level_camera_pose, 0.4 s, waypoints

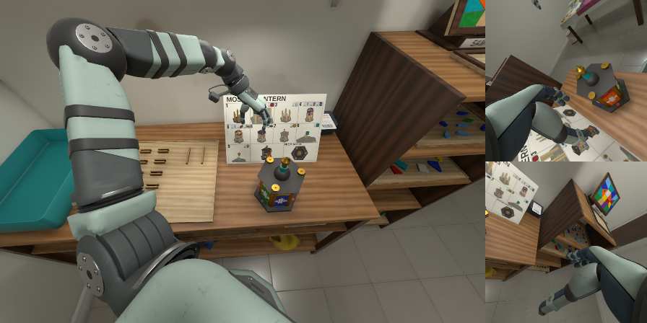R 402 262 81, 0 100 1, 55 -1 84, 81, tips 13 -10 103, 18 89 104, 3 90 105, -11 90 102. L 36 401 462, 1 100 0, -95 1 31, 60, tips 13 -3 105, 20 -76 105, 5 -76 105, -8 -34 55. Base. Head 33 53. Camera 684, 0 80 60, 100 0 0
R601566270500600501555499584081t500500500i500500500m500500500r500500500 L509600365501600500405501531060t500500500i500500500m500500500r500500500 B500500500 E500500

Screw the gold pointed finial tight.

R601566270500600500555500584081 L503603373501600501400501504060i500501500 B499500500
